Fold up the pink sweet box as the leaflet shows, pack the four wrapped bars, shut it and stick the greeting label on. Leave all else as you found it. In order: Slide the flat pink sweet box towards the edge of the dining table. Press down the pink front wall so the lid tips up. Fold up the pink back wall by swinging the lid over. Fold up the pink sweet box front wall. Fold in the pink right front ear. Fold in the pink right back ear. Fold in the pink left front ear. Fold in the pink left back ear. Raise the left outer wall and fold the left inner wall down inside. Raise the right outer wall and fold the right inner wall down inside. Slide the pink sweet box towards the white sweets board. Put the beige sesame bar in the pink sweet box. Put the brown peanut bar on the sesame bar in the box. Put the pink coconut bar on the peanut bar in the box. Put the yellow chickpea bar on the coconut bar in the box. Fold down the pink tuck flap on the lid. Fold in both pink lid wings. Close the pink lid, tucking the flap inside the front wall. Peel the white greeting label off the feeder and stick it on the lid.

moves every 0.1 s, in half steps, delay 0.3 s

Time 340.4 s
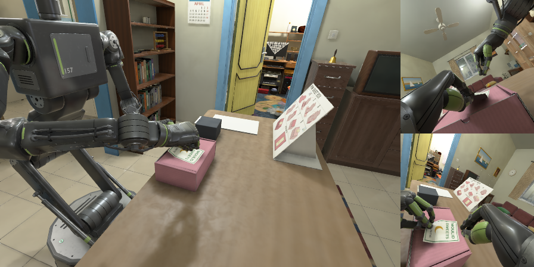C527 R494580386522587543578458546000t515542624i524551626m506550625r490541561l479540555e396548336 L480589408573553457447584515000t516459624i524451625m506447625r490457556l478458551e410591504

R512508508
Lt501490497i499501500
hold
R501506503
R489520526499498502500
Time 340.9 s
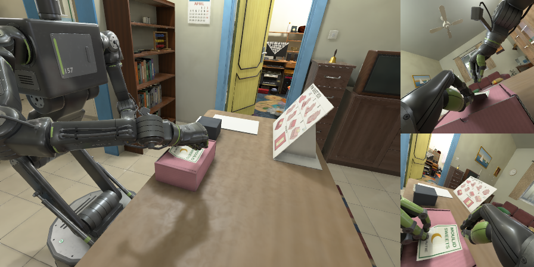C527 R500583393523588543579458545000t515542624i524551626m506550625r490541561l479540555e402550342 L480589408577553464446584510000t516459624i524451625m506447625r490457556l478458551e408592499

R478534547499496502500 Lt500492497i499504499
R483538538500496500500
R493534514
R497532501
R498530499
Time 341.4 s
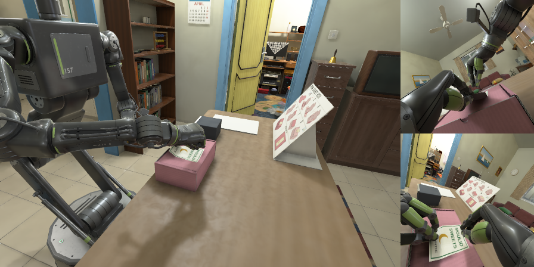C527 R497587399521588543578458546000t515542624i524551626m506550625r490541561l479540555e401552342 L480589408577553464446584510000t516458624i524449626m506447625r490457556l478458551e408592499

R500522500
hold
R504508500t500508497i498496498m499496498 Li498506498
Rt501513495i498493497m499494497r499501498l500500499
Rr499501497l500501498
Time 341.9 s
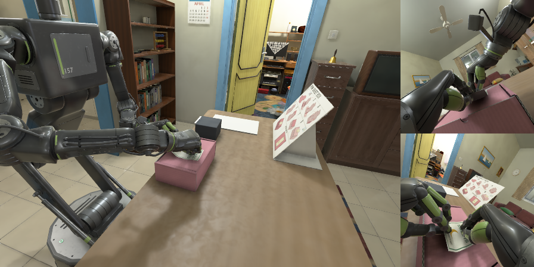C527 R495593401522588543578458547000t516542624i524551626m506550625r490541561l479540555e399555343 L480589408577553464446584510000t516458624i525448626m506448625r490457556l478458551e408592499

R504510497t501510496i499495498
R504512497t501512496i498494498m500494497r500501497l500501498
Rl500501498
R503514499
Ri498494497 Lm500502499
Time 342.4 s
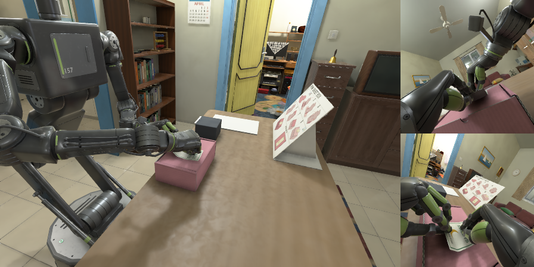C527 R495593401522588543577458547000t515544623i524550625m506550625r490542558l478541553e399556344 L480589408577553464446584510000t516459624i524448626m506448625r490457556l478458551e408592499

R503516499t501510496m499495498
hold
Rt501512495m499494497
hold
hold
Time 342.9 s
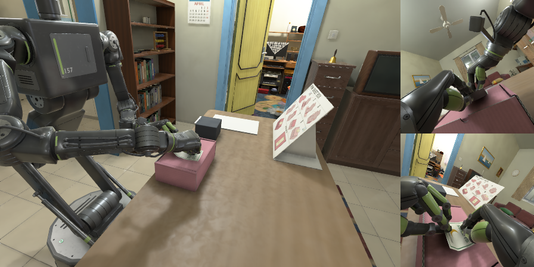C527 R495594401522588543577457547000t515544624i524551625m506549625r490543556l478542551e399556344 L480589408577553464446584510000t516459624i524448626m506448625r490457556l478458551e408592499

R504516497 Lt500494497i499505498m500501499
Lt500498500i500502500m500501500
Lt500501500i500499500m500499500
Lt500503500i500496501m500497500
Lt500505500i500494501m500494500
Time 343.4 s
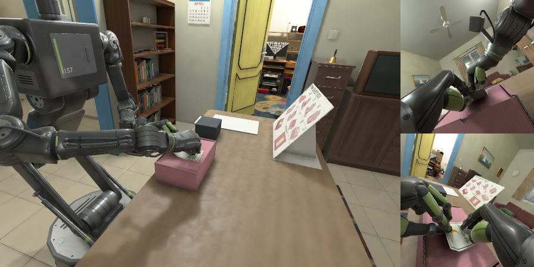C527 R495594401522587543577457547000t515544623i524551625m505549624r490543556l478542551e399556344 L480589408577553464446584510000t516459624i524448626m506448625r490457556l478458551e408592499

Lt500511500i501485499m500490500r500502504l500501504
Rt500503499i499497499m501498500r500501498l500501499 Lt499512500i499489500l500501503
Rt500500499i500499500m500500501r500500501l501500500 Lt499511499i499493498r500502507l501502505
Rt500503499i499497499m500498500r500499503l501499502 Lr500501504l500500503
Rt500509497i498494498m500496499r500499503 Lt499504500r500500504l500499503
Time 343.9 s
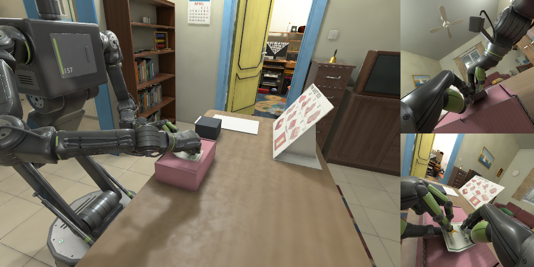C527 R495594401522587543577457547000t515544623i524551625m505549624r490543556l478542551e399556344 L480589408577553464446584510003t516463624i524446627m506444625r490457556l478458551e408592499

Rt501512496i498493497m500494498r500500501l500499501 L500502500r500500502l500500502
Rr500501499l500500499 Lt499500501r500500502l500500502
Rr500501498 Lt500498500r500500502
Lt500497500l501500501
Lt500497500r500501501l501501501
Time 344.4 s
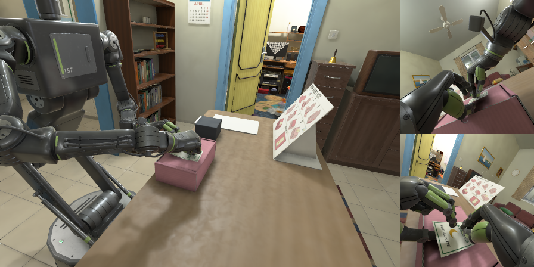C527 R495594401522587543577457547000t516544624i524551625m506549624r490542558l478541553e399556344 L480589408577553464446584510025t515477624i523436625m506437625r490459564l478459557e408592499

Lt500497500i500501500
hold
Lt500498500
L504506500
hold
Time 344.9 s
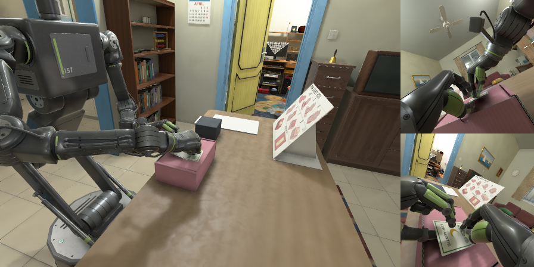C527 R496594401522587543577457547000t516544624i524551625m506549624r490543556l478541551e399556344 L480589408577553464446584510022t515474624i523436625m506437625r490460566l479460559e408592499

hold
Lt500498500
L503502499
L497502501i500501500e496502507
L489502504t501494499i500504499m500503499r500500499l500500499
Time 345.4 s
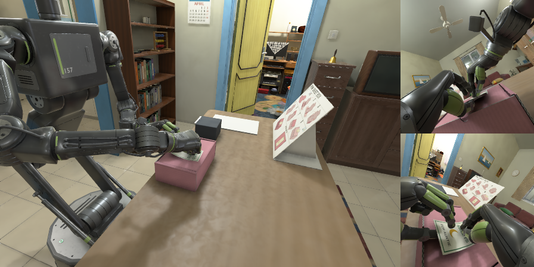C527 R496594401522587543577457547000t516544624i524551625m506549624r490543556l478541551e399556344 L480589408577553464446584510019t515471624i523437625m506437625r490460566l479461559e408592499

L483502507t500498500i500501500m500501500r499500500l500500501
L480502508t500494498i500503499m500503499r500499499l500500499
Rt500508497i498495498m499496498r499501498l500501499 L489500526501504503500t500499500i501500500m501500500r500499500l500500501
Rt500501499i499499499m499500500r500501499 L503494555504512506500t500495498i500503499m500502499r500500498l500500499
Rt500500499i499499500r500499501l501500501 L511490580503520508500t501491498i499505499m500504499r500500497l501500497
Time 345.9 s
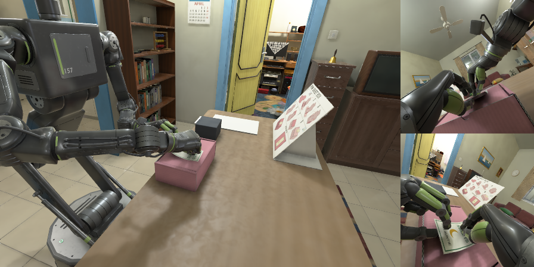C527 R496594401522587543577457547000t516544624i524551625m506549624r490543556l478541551e399556344 L478589408577553464446584510013t515467624i523440625m506439624r490460566l479461559e407592501

Rt500503499i499497499m500498500r500498503l501498503 L513488585502522510500t500501501i500499501m500499501r500500501l501500500
Rt501509497i498494498m500495499 L530492569503518508500t500499500i499500500m500501500r500500501l501500500
Rt501512496i498492497m500494498r500500501l500500501 L557500542503508508500t499508502i501496501m500497501r500500502l500500502
Ri498493497r500501499l500501499 L579508526503502508500r500500501
Rr500501498 L584512520504500506500m500498501
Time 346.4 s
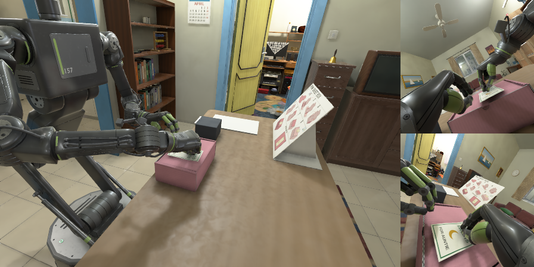C527 R495594401522588543577457547000t516543623i524552626m506549624r490542557l478541552e399556344 L476587423569558456443580518002t516460622i523443624m506442624r490460564l479461557e408589521

Rl500501498 L566518516502500505500
R501518498 L532530507
L509530500
R501516498r500501499 L501518498
Rt500508497i499495498m499497499r500501498l500500499
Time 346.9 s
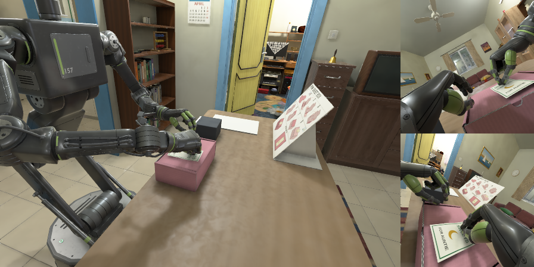C527 R496594401522588543577457547000t516544623i524551625m506549624r490543557l478542552e399556344 L493589432563563455439576522013t515467624i524439625m506439625r490460566l479461559e420583528

Rt500500499i500499499m499500500r500501499
Rr500499502l501499502
R502518496i499499500r500498503l501499503 L503508499t500501501
Rt500506498i499496499m500498500r500498504l501499503 L503512499
Rt501512496i498493498m500495498r500500501 L503514499t500502501
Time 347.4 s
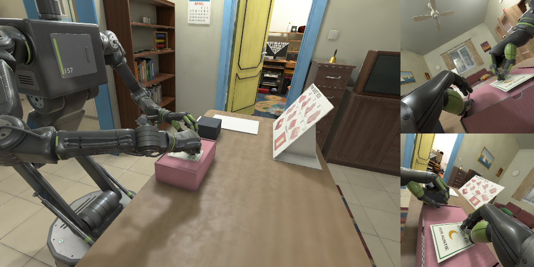C527 R495594401522588543577457547000t516544623i524551625m506549624r490544555l478542550e399556344 L494592432563563455439576522013t515467624i524439625m506439625r490460566l479461559e419584528

Ri498492497m500494498r500501499l500500499 L504514497t500504501
Rr500501498l500501498 L505514498t499506501
Rr500501498 L505516498t499508502
Ri497493497 Lt499509502
Lt498511502
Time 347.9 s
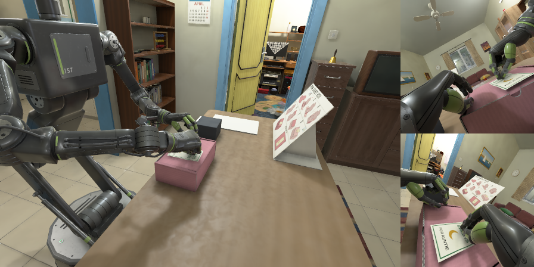C527 R495594401522587543577457547000t516545623i524551626m506550624r490542558l478541553e399556344 L494593432563563454439576522009t516463624i524439625m506439625r490460566l479461559e418584528

Rr499500499 Lt498512502
Rt500507498i499494498m500496499r499501498l500501499 Lt498514503
Rt499500500i500498499m500499500r500500499l500500499 Lt498515503
R490518502r500499501l501499501 L504516497t497516503
R467518508501496503500t499500499i499499499m499500500r500499503l501498503 Lt497516503
R446516513500492504500t500505498i499496499m499496499r500499503 Lt497517503
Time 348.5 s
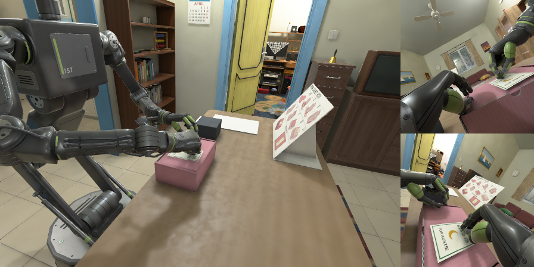C527 R495594401522587543577457547000t516545623i524551626m506549624r490543556l478542551e399556344 L494593432563563454439576522008t516462623i524439625m506439625r490460566l479461559e418584528

R439516514500492504500t501510496i498493497m499493497r500500501 Lt497519504
R441516515500492504500m500492497r500500499l500501499 Lt497520504
R441516515500492504500t501510496i498493497r500501498 Lt497521504
R457514523r500501498l500501498 L505520498t497521503
R487514538e498494495 Lt497522503
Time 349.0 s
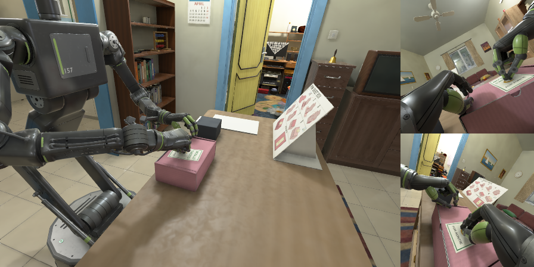C527 R484594404520587544575457550000t515546622i524551625m505551625r490542558l478540553e393556340 L494593432563563454440577522009t516463623i524439625m506439625r490460566l479461559e418584527

R521514538e522496509 Lt497523503
R552512513501498503500r500500499 L504520500
R568512490m500495499 Lt497524502
R575512480t500501500i499497500m500501503r500501498l500501499 L503520499t497525502
R575512480t499499500i499499500m500503504r500500501l501500500 Lt497526502
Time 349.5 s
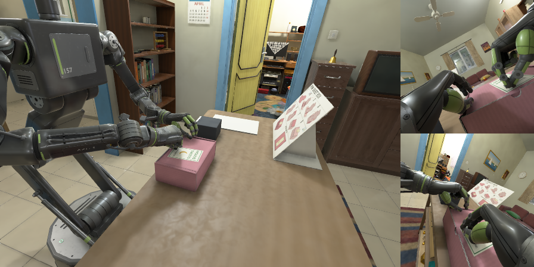C527 R480594411518588545574458552000t516546622i525551625m505545621r490543556l478542551e391556338 L494593432563563454440577522009t515463624i524439625m506439625r490460566l479461559e418584527

R573514479i499498499r500499502l501499502
R556514470r500498503l501499503 Lt496526503
R525516455r500499503l500499503 Lt496527503
R499518439t500502499m500504502
R491518428i500501499 Lt495528503
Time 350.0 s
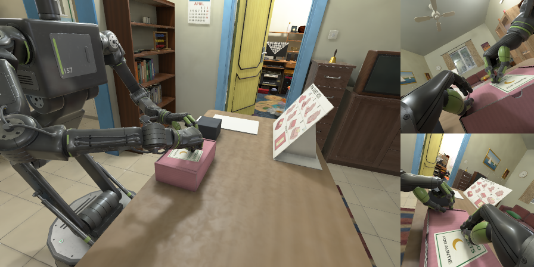C527 R496593407518587545574458552000t516542623i524550626m505542621r490543557l478541551e403557348 L494593432563562454440577522010t516465623i524439625m506439625r490460566l479461559e418584527

R474518449m500499499r500500501l501500501e457496460
R454518484t501502499m500497498 L500522500t495528502
R438518507t501507498i500499499m500494497 L500522500t495528502
R431516517t502512496i499496498m499491496r500500499l500500499 L501520498
R430516518t502512496i499496498r500501497l500500498 Lt495529502
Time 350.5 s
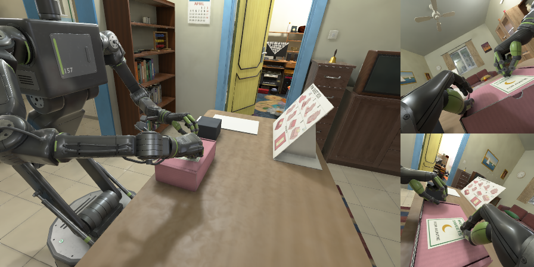C527 R496593395519587545574457552000t515542623i524549625m505553627r490542560l478540554e401556345 L494592432563562454440577521012t516466624i524439625m506439625r490460566l479461559e418584527

R430516518i499497498m500492496
R445516515t503511496i499497498r500501497l500501498
R473514509t503512496i498497498r499501498 L502522501
Ri498497498l500501499 L502522501
Ri498496498 L502520501t496527501
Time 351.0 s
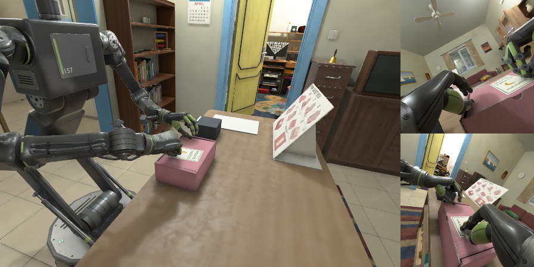C527 R479594398519587545574457552000t514544623i524548625m504551625r490542558l479540553e386557336 L494592432563562454440577521013t515467625i524439625m506439625r490460566l479461559e419584527

Ri499496498l500500499
Rt502504499i501500500m500497499r500501498l500501498
Rt502508498i500498499m500495498r500500499l501500500 Lt496526501
R500498500t502505499i500501500m500498499r500499501l500499501e491484487 L500502500t497538498i500487500m500487500
R501472498t502493500i502510501m501508500r500498503l501498503e493472478 L500466500t497539498i500486500m500486500
R501448480500504500500t501481501i502520501m501518500r500498507l500499504e482460469 L511452514503500504500t498534498
R493444447500514500500t501479501i501521500m501523501r500498508l501499505 L533464537502500505500t500519497
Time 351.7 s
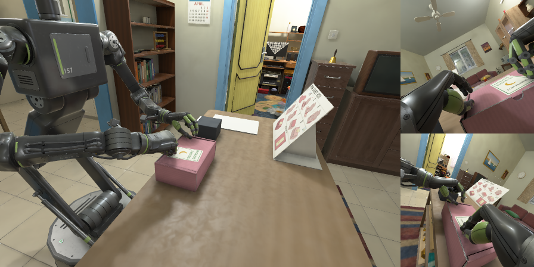C527 R475594399518587545574458552000t514544623i524548625m506551625r490544555l478542550e384556335 L494592432563562454440577521014t515468624i524439625m506439625r490460566l479461559e419584527

R490448423500522500500t500481500i500517499m500516500 L552476553502502505500t501499500
R488450418500524500500t500490500i499510500m500508500r500500504 L558482558501502507500t500485501
R490450419500522500500i499505500r500500502l500500502 L556484558501502507500t501480502
R490452419499522502500i499502500 L556484558501502507500t501483501
R492464436499518502500l500500502 L545488543
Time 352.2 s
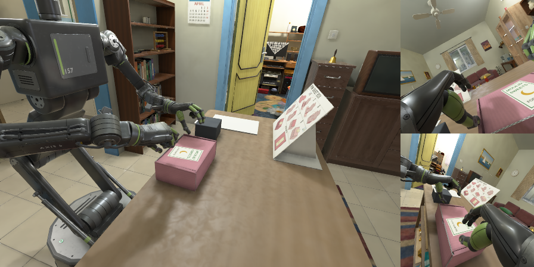C527 R473582390522588543579458545033t515524624i525570626m507573626r490540564l478540556e378547328 L500582439561565455437574523064t514504623i524425625m506425625r490460566l479461559e426577535

R498484468 L523496521
hold
R505504498500500500500l501499501
R503504499
hold
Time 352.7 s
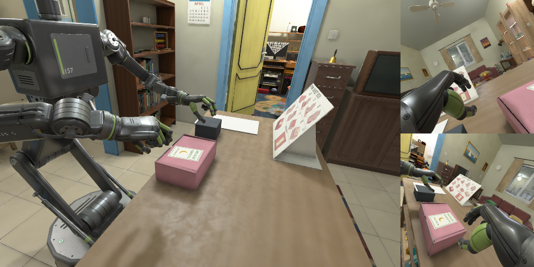C527 R471571373528588538585459532042t515519625i524575626m507575626r490540566l478540559e368539322 L511579451557568454434571524042t515482625i524425625m506425625r490460566l479461559e433566545

hold
hold
hold
hold
hold
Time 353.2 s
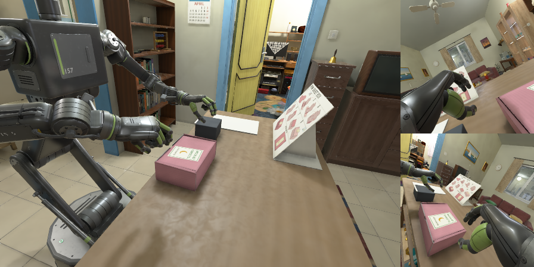C527 R471571373529588538585459532042t515519625i524575626m507575626r490540566l479539560e368539322 L511579451557568455434571524042t515482625i524425625m506425625r490460566l479461559e432566545

hold
hold
hold
hold
hold
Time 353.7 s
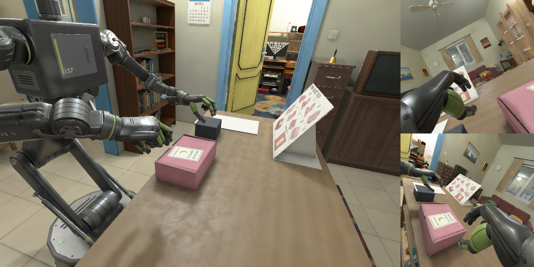C527 R471571373528588538585459532042t515519625i524575626m507575626r490540566l479539560e368539322 L511579451557568455434571524042t515482625i524425625m506425625r490460566l479461559e432566545

done
